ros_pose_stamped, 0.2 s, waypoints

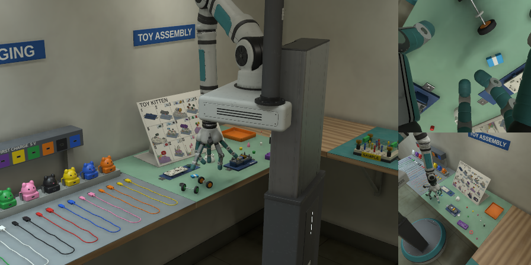R 318 -168 78, 0 -1 -100, 91 -42 0, 59, tips 0 -67 147, 110 -36 132, 13 18 146, -13 18 147, -110 -35 132. Base. Camera -549 1533 811, 45 -84 -30, -88 -47 0
pose: {position: {x: 0.3180, y: -0.1680, z: 0.0778}, orientation: {x: 0.844, y: 0.537, z: -0.002, w: 0.002}}
gripper: {position: 0.0585}
thumb: {thumb_x: 0.0000, thumb_y: -0.0674, thumb_z: 0.1467}
index: {index_x: 0.1096, index_y: -0.0358, index_z: 0.1320}
middle: {middle_x: 0.0129, middle_y: 0.0176, middle_z: 0.1462}
ring: {ring_x: -0.0132, ring_y: 0.0183, ring_z: 0.1465}
little: {little_x: -0.1101, little_y: -0.0353, little_z: 0.1319}
base: {forward: 0.0000, left: 0.0000, turn_left: 0.000}

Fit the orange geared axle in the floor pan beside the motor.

pose: {position: {x: 0.3232, y: -0.1188, z: 0.0712}, orientation: {x: 0.851, y: 0.525, z: -0.003, w: -0.002}}
gripper: {position: 0.0583}
thumb: {thumb_x: 0.0000, thumb_y: -0.0676, thumb_z: 0.1467}
index: {index_x: 0.1101, index_y: -0.0359, index_z: 0.1324}
middle: {middle_x: 0.0127, middle_y: 0.0171, middle_z: 0.1462}
ring: {ring_x: -0.0132, ring_y: 0.0184, ring_z: 0.1465}
little: {little_x: -0.1127, little_y: -0.0360, little_z: 0.1303}
base: {forward: 0.0000, left: -0.0001, turn_left: 0.000}
